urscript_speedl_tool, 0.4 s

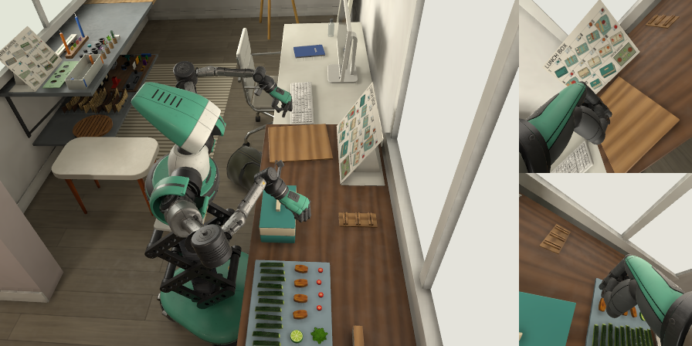R 69 1171 988, 6 100 -3, 95 -7 -32, 0, tips 21 44 80, 18 48 125, 6 43 74, -10 40 66, -22 39 60. L 32 1158 1597, 1 100 0, -96 1 26, 0, tips 21 -44 81, 17 -46 124, 6 -43 74, -10 -40 66, -22 -38 60. Base. Camera 2214, -5 69 72, 100 7 0

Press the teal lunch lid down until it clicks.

speedl(in_tool([-0.222, 0.066, -0.020, 0.06, 0.01, -0.31]), a=5) # right
rq_move(255) # right
set_thumb([0.000, 0.000, 0.000]) # right
set_index([0.000, 0.000, 0.000]) # right
set_middle([0.000, 0.000, 0.000]) # right
set_ring([0.000, 0.000, 0.000]) # right
set_little([0.000, 0.000, 0.000]) # right
speedl(in_tool([0.000, 0.000, 0.000, 0.00, 0.00, 0.00]), a=5) # left
rq_move(255) # left
set_thumb([0.000, 0.000, 0.000]) # left
set_index([0.000, 0.000, 0.000]) # left
set_middle([0.000, 0.000, 0.000]) # left
set_ring([0.000, 0.000, 0.000]) # left
set_little([0.000, 0.000, 0.000]) # left
set_base([0.000, 0.000, 0.000])
